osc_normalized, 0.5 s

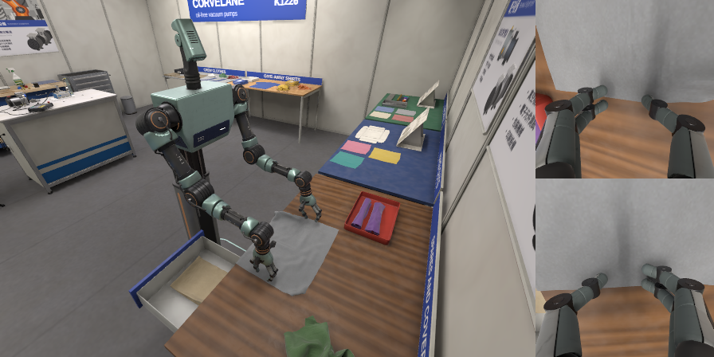R 542 -206 817, 0 0 -100, 100 0 0, 47, tips 0 -33 145, 12 31 146, -12 31 146. L 566 215 825, 28 0 -96, -96 0 -28, 47, tips 0 32 145, 12 -32 147, -12 -31 147. Base. Camera 924 -718 1716, -47 69 -55, 83 56 -2

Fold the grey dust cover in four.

[0.000, 0.000, 0.000, 0.000, 0.000, 0.000, 0.23, 0.000, 0.000, 0.006, 0.000, 0.000, 0.000, 0.000, 0.000, 0.000, -0.007, 0.034, 0.002, 0.000, 0.000, 0.000, 0.22, 0.000, 0.000, 0.000, 0.000, 0.000, 0.000, 0.000, 0.000, 0.000, 0.000, 0.000, 0.000]
